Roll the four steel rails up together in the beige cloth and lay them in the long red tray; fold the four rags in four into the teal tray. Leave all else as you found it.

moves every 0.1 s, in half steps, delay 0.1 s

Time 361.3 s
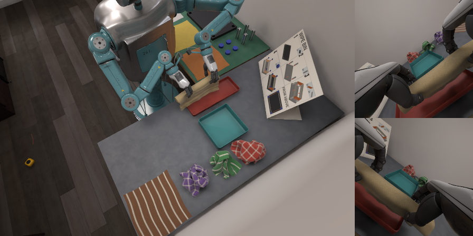C564 R504722403521598494554483417029t515525624i522569626m504569626e432712383 L535721423501598480445517582029t515474624i522431625m504430625e568669510

B499508505
B499505504
B499503502
hold
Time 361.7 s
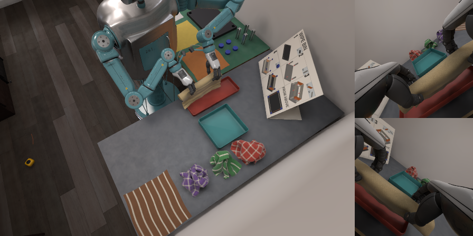C564 R507722406521598494555483418029t515525624i522569626m504569626e435712386 L538721427501598480444517581029t515474624i522431625m504430625e570669514

hold
hold
hold
hold
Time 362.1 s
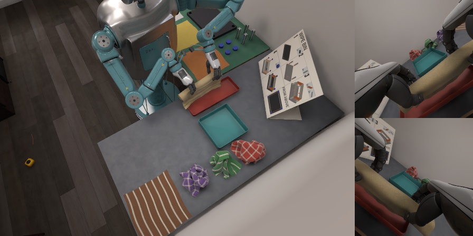C564 R507722406521598494555483418029t515525624i522569626m504569626e435712386 L538721427501598480444517581029t515474624i522431625m504430625e570669514

hold
hold
hold
hold
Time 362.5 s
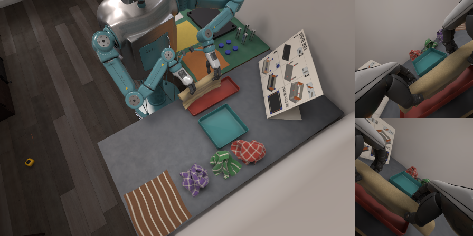C564 R507722406521598494555483418029t515525624i522569626m504569626e435712386 L538721427501598480444517581029t515474624i522431625m504430625e570669514

hold
hold
hold
hold
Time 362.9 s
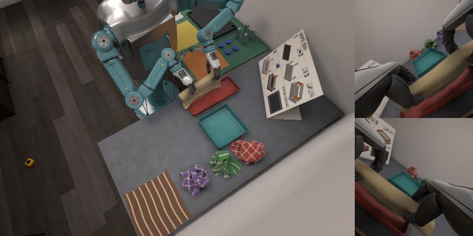C564 R507722406521598494555483418029t515525624i522569626m504569626e435712386 L538721427501598480444517581029t515474624i522431625m504430625e570669514

hold
hold
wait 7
R514494512e526450470 L513494509500502500500
R527490521500502500500e547432467 L530490518
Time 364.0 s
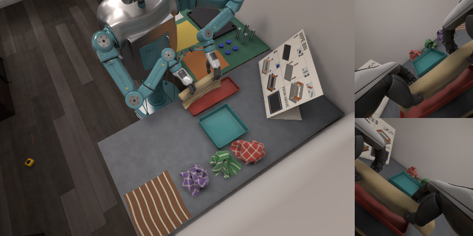C564 R507722406521598494555483418029t515525624i522569626m504569626e435712386 L538721427501598480444517581029t515474624i522431625m504430625e570669514

R533490523500504500500e549448490 L535490520500502500500
R531494522e542470507 L534494519500504500500
R528496519500502500500e532482512 L531498516
R527502518502502501500e525494517 L528502516502502501500
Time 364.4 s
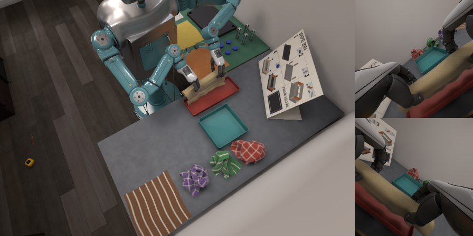C564 R514721411521598494553483417029t515525624i522569626m504569626e446701383 L546720431500598480446517583029t515474624i522430625m504430625e569666525

R521508516e517500517 L525508514m500509497
R516512512503500500500e509504514 L519512511502500501500
R510514506503500500500e503506508 L512516508503500503500
R506518502502500501500e499508504 L506518502
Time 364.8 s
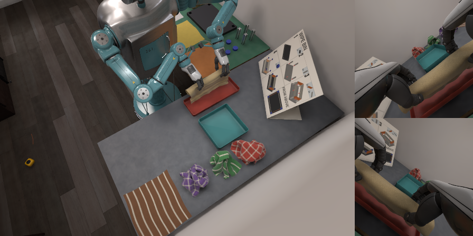C564 R519723414520598495552485416029t515525625i522569626m504569626e448701386 L551723434499598482447515583029t515474624i522431625m504430625e568666530

R502520501503500503500e495508503 L502520501504500501500
R497522500e492508501 L497520500
R497522500503500500500e490510499 L497520500502500501500
R497522500503500500500e490510499 L498522499503500503500
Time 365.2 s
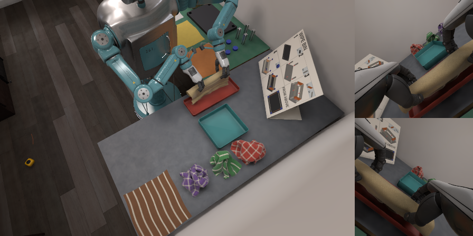C564 R519728414519598497552487416029t515525624i522569626m504569626e447704387 L551727434498599484447513584029t515474624i522431625m504430625e568668528

R498520499503500503500 L498522499
R498518499503500503500 L497520500504500501500
R497512500 L497510500
L499502502500500500500
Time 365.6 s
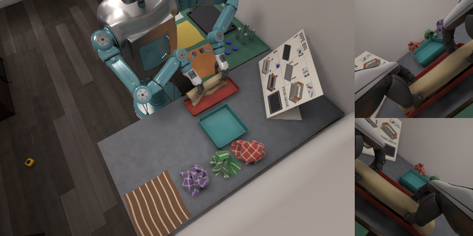C564 R519732414517598499552490415029t515525624i522569626m504569626e445705387 L551732434497599486447510584029t515474624i522430625m504430625e568669527

L500498500
hold
hold
hold
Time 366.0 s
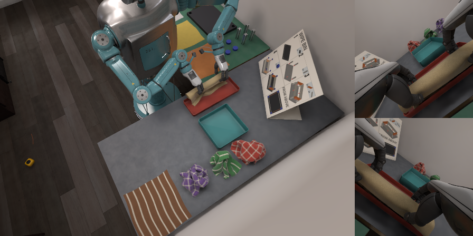C564 R519733414517598499552490415029t515525624i522569626m504569626e445705387 L551733434497599486447510584029t515474624i522431625m504430625e568670527

hold
hold
hold
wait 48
R504498493 L504498493
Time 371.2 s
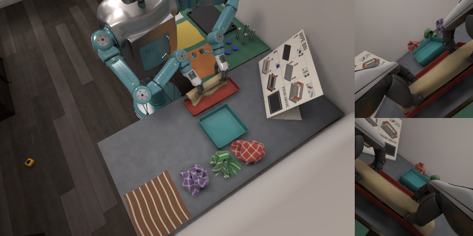C564 R519733414517598499552490415029t515525624i522569626m504569626e445705387 L551733434497599486447510584029t515474624i522431625m504430625e568670527

R507500485 L507500485502500501500
R511502481502500501500 L510502482
R511502481 L510502482
R510502482 L510502482
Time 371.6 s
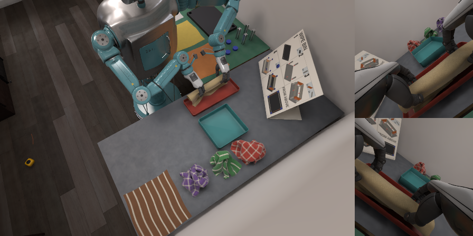C564 R521734410517599500552491415029t515525624i522569626m504569626e445705386 L553734430496599487447509584029t515474624i522430625m504430625e569670523

R507502482 L510500482502500501500
R509504484501498498500 L510502482
R509504484503500500500 L509504484
R507508485 L507508485502500501500
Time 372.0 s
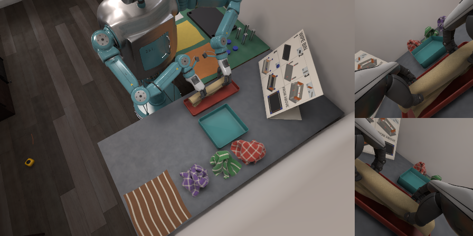C564 R523736407517599501552492415029t515525624i522569626m504569626e444705385 L555735426496599488447508584029t515474624i522431625m504430625e569670520

R507510485502500501500 L507510485
R507510485 L507510485502500501500
R507510485502500501500 L507510485504500501500
R508512488504500501500e500496494 L508510488
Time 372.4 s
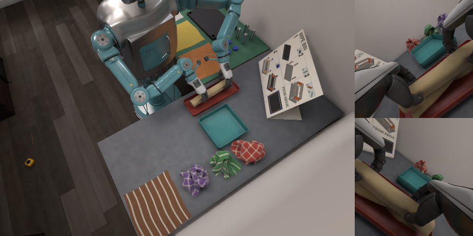C564 R525738403516599502552494415029t515525624i522569626m504569626e443705384 L556738423494599490447506584029t515474624i522431625m504430625e569671516

R506512490 L506512490502500501500
R504512493502498501500 L504514493503500503500
R501512496502498501500 L502512494e501498487
R500514497504500501500 L500512497502500501500e501496490
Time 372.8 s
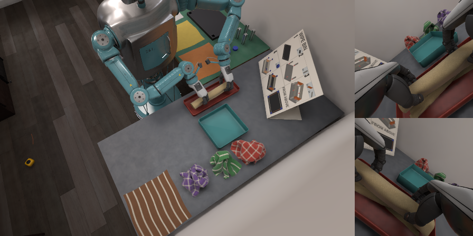C564 R526742402514599505553496415029t515525624i522569626m504569626e442705384 L557741422493599492447503584029t515474624i522431625m504430625e569672513

R501514498 L501512498503500503500
R500512500502500501500 L500512500
R499510502502500501500 L500512500503500500500
R499510502502500501500 L499510502503500500500
